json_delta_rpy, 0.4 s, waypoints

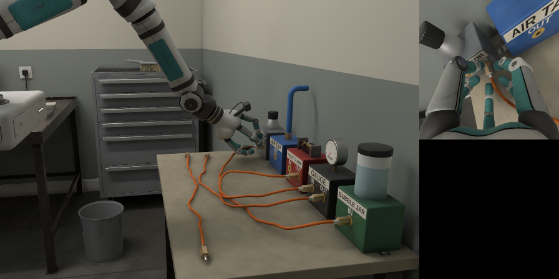R 769 249 56, 79 7 -61, -61 0 -79, 40, tips 0 -28 147, 26 -9 146, 17 23 146, -16 23 146, -26 -9 146. Base. Camera 410 -897 384, 18 95 -26, 98 -19 0

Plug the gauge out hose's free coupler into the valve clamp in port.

{"arm": {"position": {"x": -52.2, "y": 1.7, "z": 47.0}, "rotation": {"roll": -5.6, "pitch": 12.4, "yaw": 18.6}, "grip": 0.24, "thumb": {"thumb_x": 0.0, "thumb_y": 0.6, "thumb_z": 0.5}, "index": {"index_x": -0.2, "index_y": -0.1, "index_z": -0.1}, "middle": {"middle_x": -0.2, "middle_y": -0.3, "middle_z": -0.2}, "ring": {"ring_x": 0.4, "ring_y": -0.1, "ring_z": -0.1}, "little": {"little_x": 0.0, "little_y": -0.1, "little_z": 0.2}}}
